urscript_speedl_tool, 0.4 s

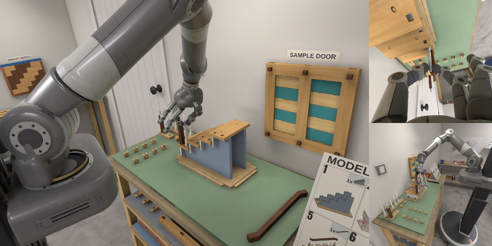R -42 420 961, -21 93 30, -93 -10 -35, 6, tips 0 -16 175, 30 94 176, 0 14 178, -30 99 175. Base. Camera 647, -4 41 91, 99 11 0

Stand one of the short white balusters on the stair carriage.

speedl(in_tool([-0.081, 0.006, -0.119, 0.01, -0.01, 0.00]), a=5)
rq_move(207)
set_thumb([0.000, -0.024, 0.001])
set_index([0.000, 0.051, -0.028])
set_middle([0.000, 0.025, 0.001])
set_ring([0.000, 0.043, -0.027])
set_base([0.000, 0.000, 0.000])
